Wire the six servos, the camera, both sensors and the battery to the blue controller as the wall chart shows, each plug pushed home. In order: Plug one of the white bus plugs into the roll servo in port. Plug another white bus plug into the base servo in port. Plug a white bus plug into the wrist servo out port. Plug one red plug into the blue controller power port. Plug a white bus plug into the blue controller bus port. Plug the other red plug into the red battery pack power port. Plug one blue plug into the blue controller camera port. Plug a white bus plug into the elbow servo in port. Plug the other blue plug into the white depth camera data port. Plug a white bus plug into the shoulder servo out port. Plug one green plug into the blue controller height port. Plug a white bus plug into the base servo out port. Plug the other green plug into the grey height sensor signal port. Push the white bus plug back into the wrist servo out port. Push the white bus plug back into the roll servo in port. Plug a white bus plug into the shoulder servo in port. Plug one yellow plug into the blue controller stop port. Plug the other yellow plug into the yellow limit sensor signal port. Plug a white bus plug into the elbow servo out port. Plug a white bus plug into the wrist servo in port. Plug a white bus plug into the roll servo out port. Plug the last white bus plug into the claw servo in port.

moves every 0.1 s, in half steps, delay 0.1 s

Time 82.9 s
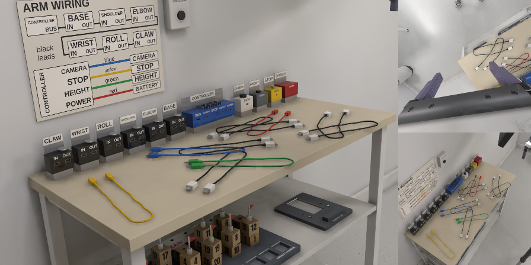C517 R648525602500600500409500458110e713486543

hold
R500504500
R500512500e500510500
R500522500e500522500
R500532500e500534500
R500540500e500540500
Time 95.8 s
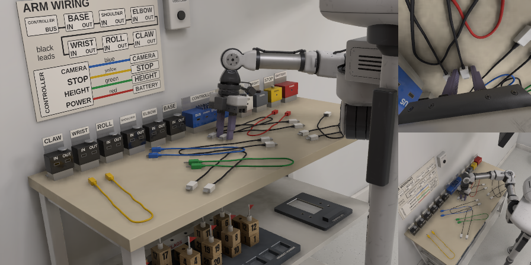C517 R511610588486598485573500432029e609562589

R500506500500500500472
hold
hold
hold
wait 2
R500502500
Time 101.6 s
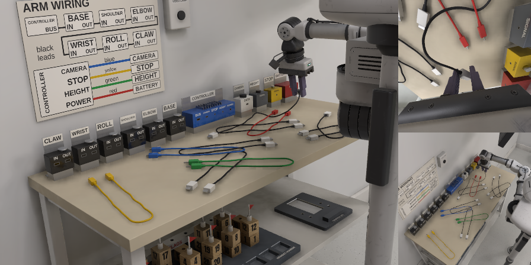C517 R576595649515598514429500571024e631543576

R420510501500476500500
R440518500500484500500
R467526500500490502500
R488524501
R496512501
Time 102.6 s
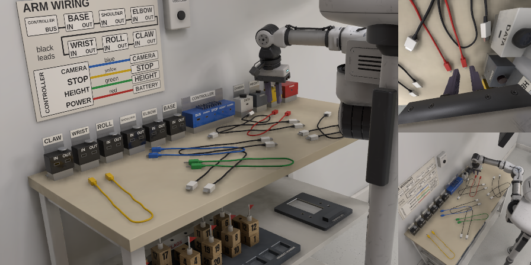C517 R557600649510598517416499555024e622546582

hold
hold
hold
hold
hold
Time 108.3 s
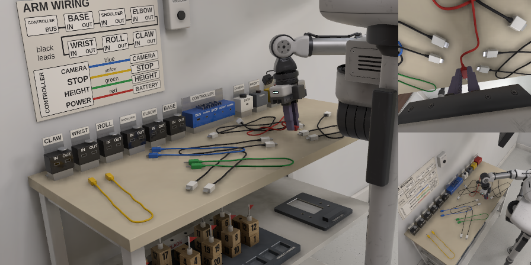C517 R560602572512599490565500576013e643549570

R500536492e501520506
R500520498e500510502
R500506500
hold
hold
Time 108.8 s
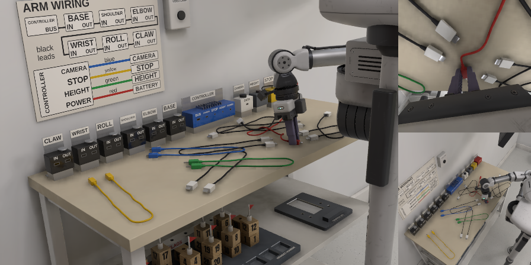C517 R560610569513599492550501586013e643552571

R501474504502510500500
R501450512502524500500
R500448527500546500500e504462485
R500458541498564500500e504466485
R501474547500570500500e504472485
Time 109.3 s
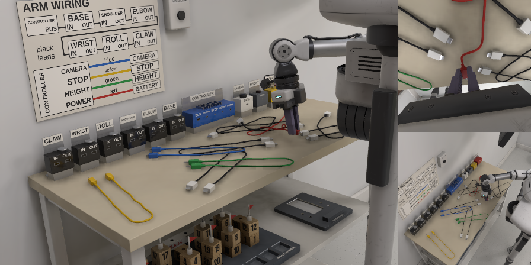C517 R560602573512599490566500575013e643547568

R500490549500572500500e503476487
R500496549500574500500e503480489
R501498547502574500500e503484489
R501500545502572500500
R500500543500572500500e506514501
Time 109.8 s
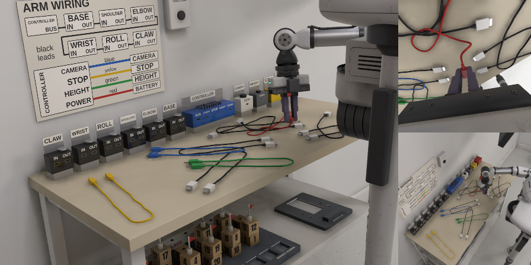C517 R560598586502599484599500515013e644541565

R500500541500572500500e506512501
R499502539502572500500
R501500539502572500500
R501500539500574500500e506510499
R501500537500574500500e504510501
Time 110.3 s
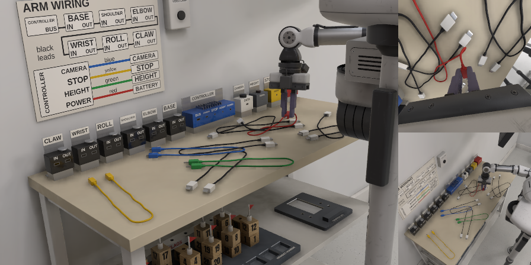C517 R560598597492599487586500449013e645542564

R498500535500572500500e501492496
R501500537502572500500e501498498
R501500537502574500500e502510501
R499500537500574500500e498498500
R499500537500572500500e494486499
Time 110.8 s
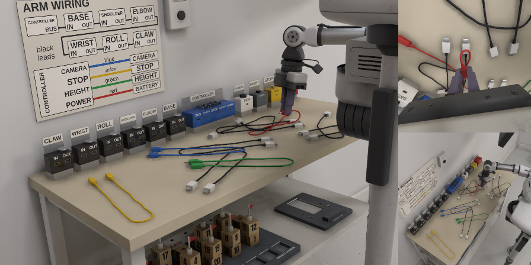C517 R560598607485599495533500405013e646543564

R501500537500572500500e495502505
R501500537500574500500e494504508
R501500537500574500500e492506510
R501500537500572500500e491508513
R499500537502572500500
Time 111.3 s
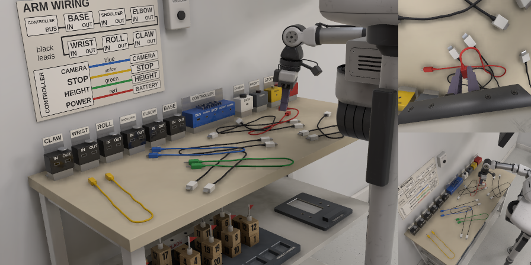C517 R560598618485599505464500407013e644543566

R499500539502574500500e481496515
R499498539500574500500e480506519
R499500539500574500500
R502500541500574500500
R500500543500572500500e471508525
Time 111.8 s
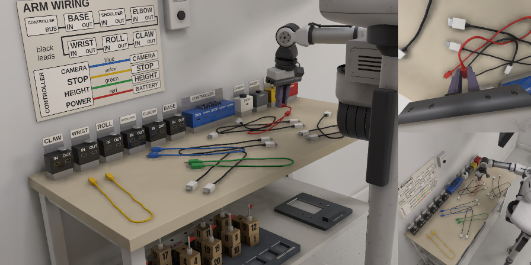C517 R559598628492599513412500452013e639543570

R501500545502572500500e468512528
R499502548502574500500e462498523
R500506549500574500500e456490523
R500514549500572500500
R501532545502570500500
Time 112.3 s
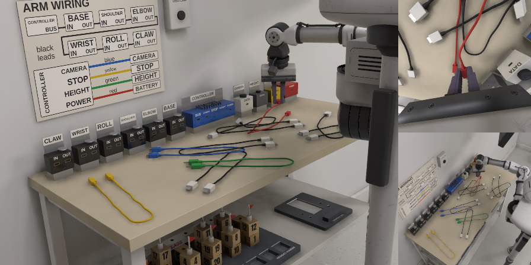C517 R559599641503599515402500519013e629543577

R501546537502564500500
R501546522502540500500
R500538508500514500500e495512505
R500520500500502500500
R500506500
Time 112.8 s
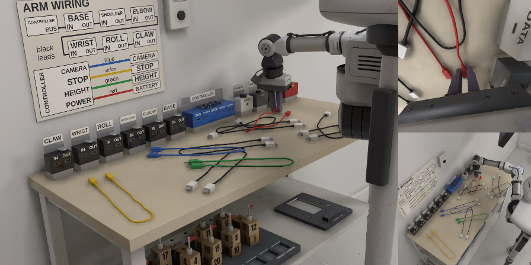C517 R559609649509599512420500560013e622547582

hold
hold
R500500500500500500512
hold
hold
hold
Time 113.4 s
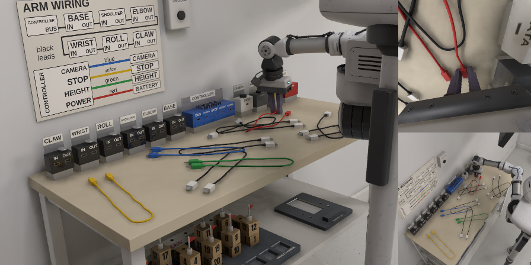C517 R559610649509599512420500560023e622547582

hold
hold
R500496500
R500484500
R500470498
R494458493500492500500
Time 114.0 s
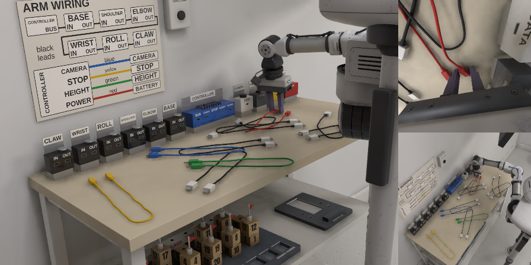C517 R559609649509599512420500560025e622547582

R485452487502480500500
R460456471502464500500e496474493
R440466455502452500500e491478496
R427478446501444498500e493504504
R424488442501438498500e493526512
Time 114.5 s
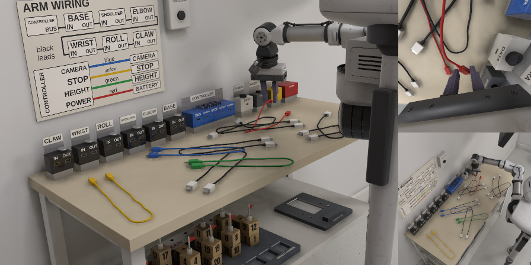C517 R551598643506599516408500538025e621541580

R424494442502438500500e489522513
R425496444502440501500e486508510
R428504448502448501500e480508511
R437514453502460500500e478510511
R460526469500476500500e484514510
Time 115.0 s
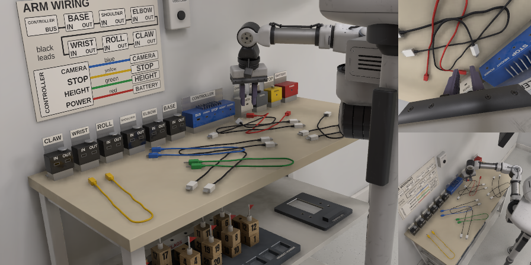C517 R531596627497598519401500484025e617545583

R480528484500488500500e495512505
R492520494
hold
hold
hold
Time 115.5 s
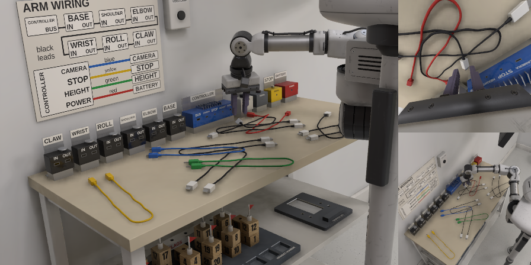C517 R525601622495598519404501472025e615547585

hold
R500518498502502501503
R499538496505502503500
R500540498
R500530498
R500516498
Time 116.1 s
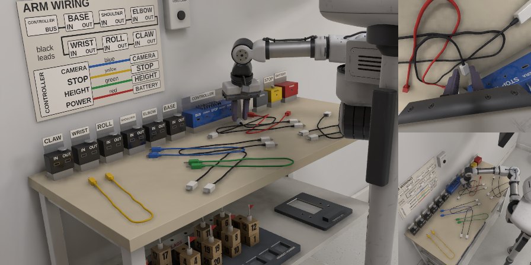C517 R525607622494597521404500473025e616550585

hold
hold
hold
hold
hold
R500500500500500500472
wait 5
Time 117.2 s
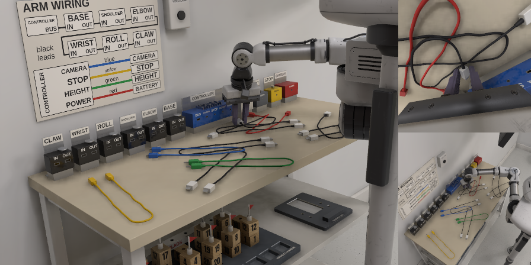C517 R525609622494597521404500473021e616552585

R502486501500496500500
R509462502500488500500e510480491
R522450505500470500500e527482485
R542456511500448500500e547500480
R553472514500432500500e556518478
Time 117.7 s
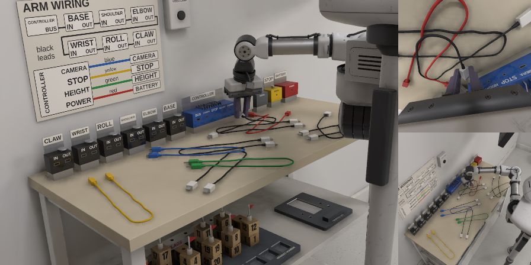C517 R527602622491597521408500462020e619549584

R553486514500428500500e554524479
R550496513500428500500
R548500511500428500500
R546502512500428500500
R544502512500428498500e520522491
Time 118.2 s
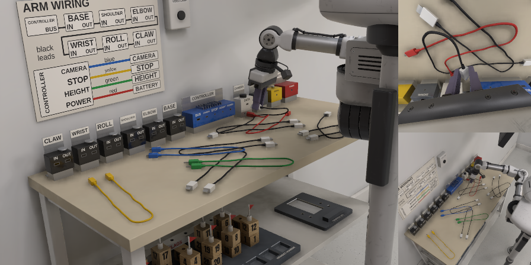C517 R541598626480597511451500413020e633556579

R542500512500428500500e511514495
R542500511500428500500
R541500509500428500500
R541500509500428500500
R542500511500428500500e497508503
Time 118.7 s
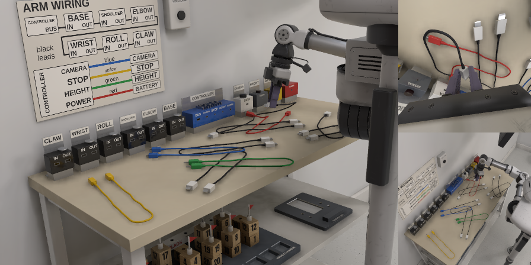C517 R553598629477597496517500401020e636563578

R540500511502428500500e491500506
R540500511502430500500e494484501
R542500511500430500500e492470502
R544500510500428500500e492456500
R542500511500428500500e491454498
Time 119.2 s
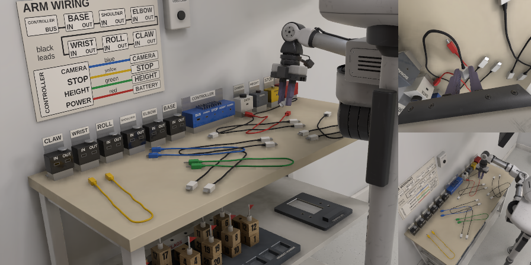C517 R564598632485597483575500434020e634561578

R544500512502428500500e491460498
R546498512502428500500e493462496
R550502513500428500500e495476497
R553508514500428500500e500494498
R550522513500430500500e506510499
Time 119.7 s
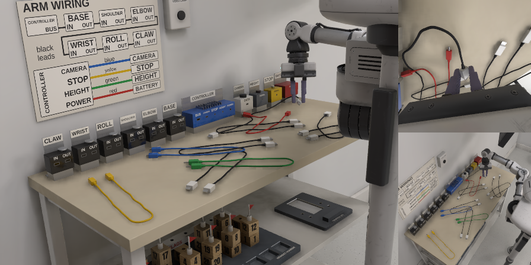C517 R577599635499597477600500496020e632551578

R544540510500434500500e508518500
R531548507500450500500
R515544504500476500500
R504528501
R500512500
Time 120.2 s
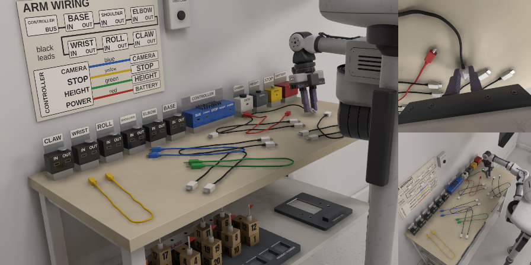C517 R586608638510597479590500544020e634556577

R500506500502500500500
hold
hold
R500506500498500500510
R500506500498500500504
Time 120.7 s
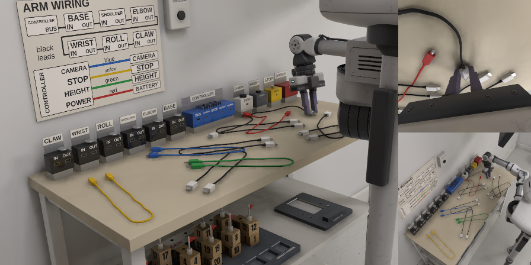C517 R587609638510597480590500545020e635556577

hold
hold
hold
hold
hold
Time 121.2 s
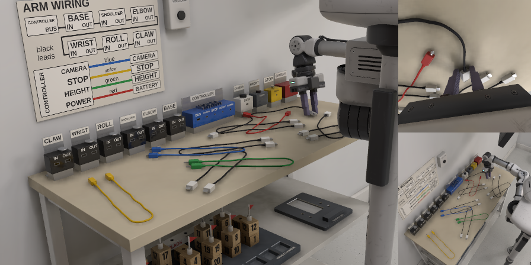C517 R587610638510597479589500545024e635557577

hold
R498490500
R500476500
R496462499502512500500
R490454500502532500500e495474497
R478458501502550501500e493474498
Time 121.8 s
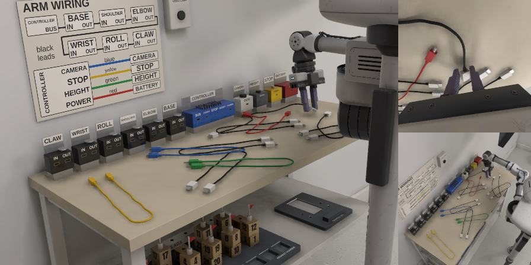C517 R586605638509597479591500541024e634555577

R465468500504562501500e494482499
R457476500504568499500e492488502
R455484501504570499500e492488502
R457490500504570501500e498488499
R459494500504570499500e501490496
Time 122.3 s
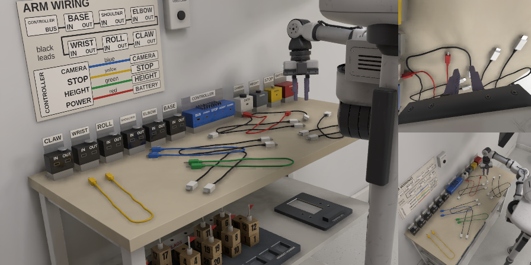C517 R577597638498598481599500485024e632550577

R459494500504572499500e501488496
R459496500502572500500e497484497
R461496501501570498500e495482497
R459496502503570497500e493480498
R459498502503570497500e489476498
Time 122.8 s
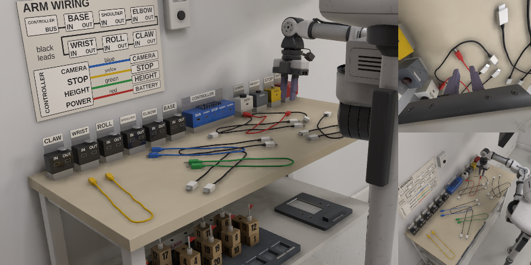C517 R566596638489599489568500427024e632546576

R459496500501570498500
R457496500501570498500e485498508
R455498501501570496500
R449502502499570496500e473500515
R445508501499570496500e468508520
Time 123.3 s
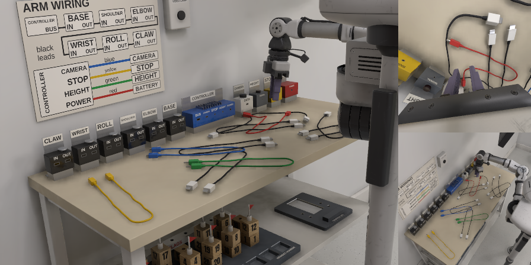C517 R554595638488599499508500400024e628542577

R453518501500558498500
R469528499500538498500
R485524499500518498500
R494512499500506500500
hold
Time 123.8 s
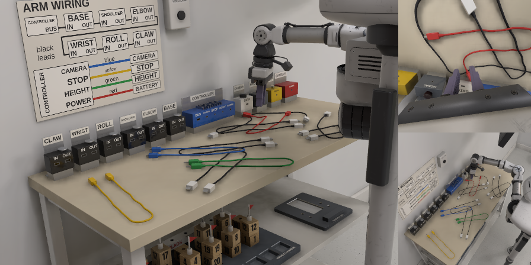C517 R543600638491600503465500407024e621544581

hold
hold
hold
R500516502500504500489
R500530502500506500500
R500536502500508500500
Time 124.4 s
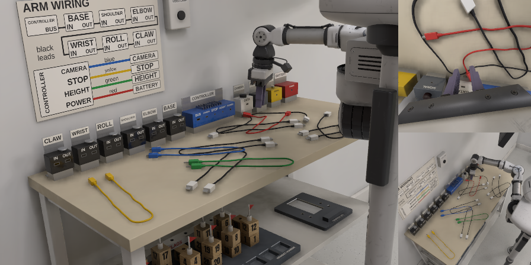C517 R543601638491600504463500407024e621545581

R500534500500508500500
R500532500e502508501
R500528500
R500514500
hold
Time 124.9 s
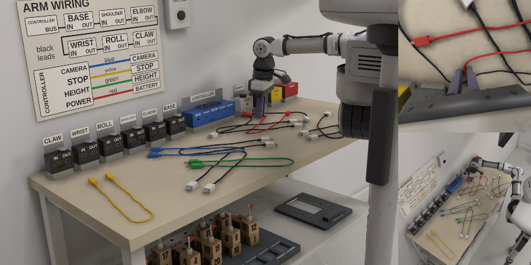C517 R543610638491600504458500409013e622548582

hold
R500500500500500500487
hold
hold
hold
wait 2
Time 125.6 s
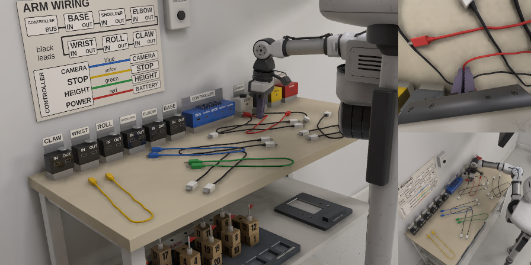C517 R543611638491600504459500409003e622548582

hold
hold
R509492496
R526476488
R540460478500504500500
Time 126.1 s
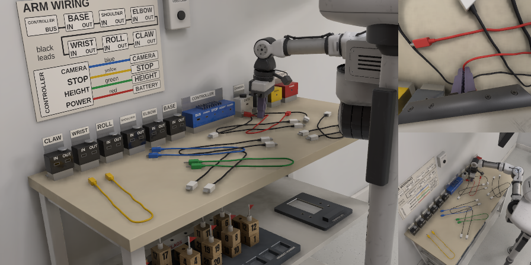C517 R545609637491600504458500409003e623548582

R546450468500510500500e543466465
R547460466500526500500e547478464
R545476466500548500500e546496468
R542490471498564500500
R539496476498568500500e533498476
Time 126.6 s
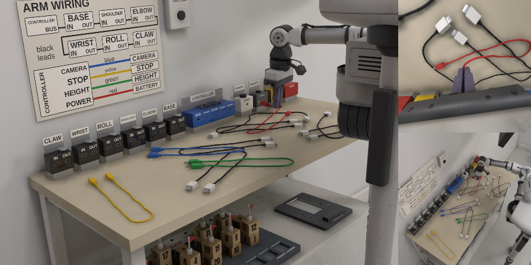C517 R557600629492599507435500424003e635543573

R536498479500568500500e528506481
R532502480500570498500e524496480
R530502480500570500500e521500483
R530500480500568500500e521510487
R530500480498568500500e519500483
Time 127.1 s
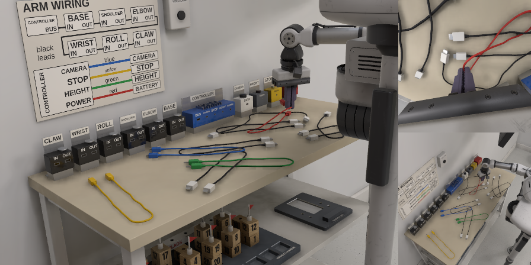C517 R567599624498599510402500479003e642542567

R531500482500568500500e514486480
R528500481500568500500e516508488
R528500481500570500500e516512490
R530500480500570500500e513496485
R532500480500568498500e511480479
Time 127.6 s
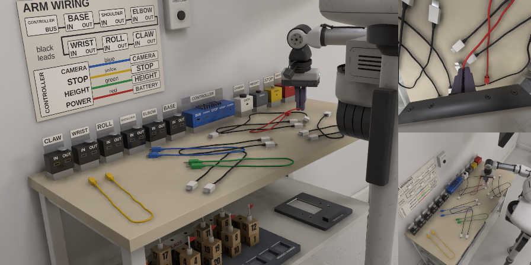C517 R575600618504599509410500543003e647544563

R534502479498568500500e513480476
R536504479500568500500e520502479
R536516477500566500500e525524484
R534534479500560500500
R525542486500544500500
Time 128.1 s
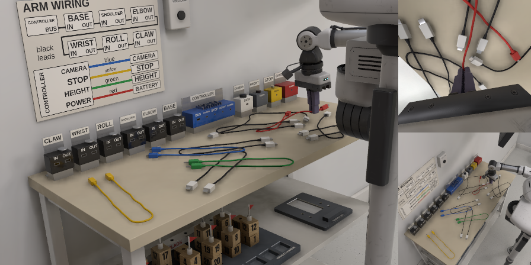C517 R584602613508600505453500588003e652543557

R513538493500520500500
R503526497
R500512500
hold
hold
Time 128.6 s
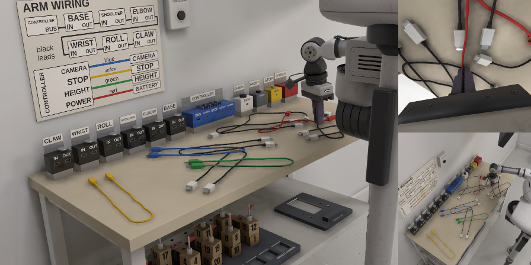C517 R587609611509600503466500594003e655547556

hold
R500500500500500500511
hold
hold
hold
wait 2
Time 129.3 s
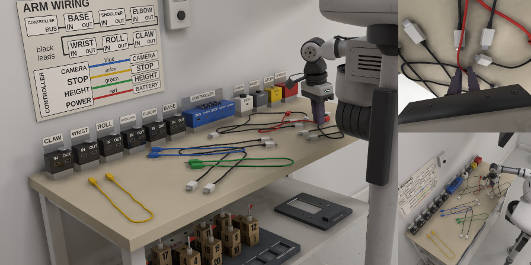C517 R587609611509600503466500594014e655547556

hold
hold
R500492500
R500476500
R499462504500488500500
